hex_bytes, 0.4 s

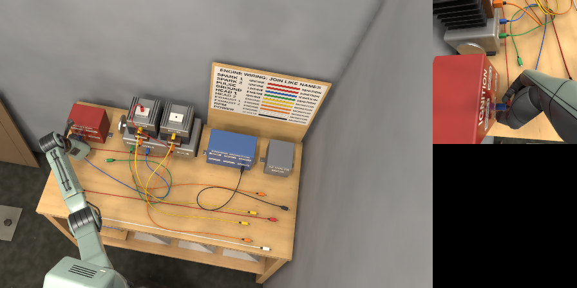R -499 1691 829, -29 68 68, 70 63 -33, 14, tips 20 33 149, 20 79 150, 8 53 89, -14 48 79. Base. Camera 1746, 5 90 44, 100 -6 0

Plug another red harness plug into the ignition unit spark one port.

7E58395CB846786617E2B800811800800800800800800800800800800800800800
